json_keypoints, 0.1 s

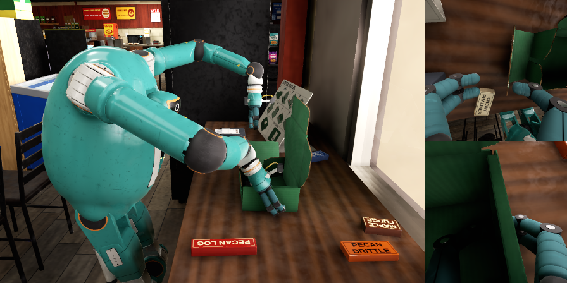R 507 -143 5, 56 -15 -81, -14 -99 8, 6, tips 0 -10 127, 12 13 130, -12 14 127. L 464 264 138, 1 -23 -97, -2 -97 23, 48, tips 0 33 129, 12 -32 130, -12 -32 131. Base. Camera 323 -1041 527, -2 95 -32, 100 2 -1
{"right": {"points": [440.0, -124.9, 102.4, 509.3, -129.7, 3.7, 505.6, -155.6, 5.8], "thumb": [0.0, -10.2, 127.2], "index": [11.5, 12.6, 130.3], "middle": [-11.5, 13.9, 127.5]}, "left": {"points": [463.2, 291.0, 254.6, 463.7, 230.6, 145.5, 464.8, 296.6, 130.0], "thumb": [0.0, 32.9, 129.1], "index": [11.5, -31.8, 130.3], "middle": [-11.5, -32.3, 130.6]}, "base": [0.0, 0.0, 0.000]}

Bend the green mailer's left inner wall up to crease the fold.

{"right": {"points": [441.3, -124.4, 88.3, 506.4, -132.7, -12.6, 503.6, -152.6, -10.8], "thumb": [0.0, -8.3, 127.6], "index": [11.5, 9.7, 128.8], "middle": [-11.5, 9.5, 128.9]}, "left": {"points": [465.9, 299.6, 251.7, 466.0, 239.5, 142.3, 467.1, 306.2, 127.1], "thumb": [0.0, 32.9, 129.0], "index": [11.5, -32.7, 130.3], "middle": [-11.5, -32.7, 130.4]}}
